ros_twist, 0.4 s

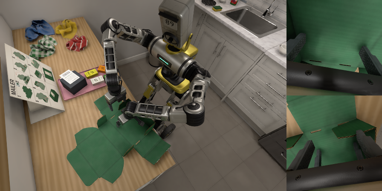R 455 -10 88, -2 8 -100, -100 -2 2, 86. L 460 72 17, 0 -25 -97, 100 0 0, 110. Base. Camera 700 410 864, -43 -39 -81, -75 66 7

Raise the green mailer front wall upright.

right_twist: {linear: {x: 0.042, y: 0.001, z: -0.004}, angular: {x: 0.01, y: 0.01, z: 0.07}}
right_gripper: {position: 0.086}
left_twist: {linear: {x: 0.000, y: 0.000, z: 0.000}, angular: {x: 0.00, y: 0.00, z: 0.00}}
left_gripper: {position: 0.110}
cmd_vel: {linear: {x: 0.000, y: 0.000}, angular: {z: 0.000}}
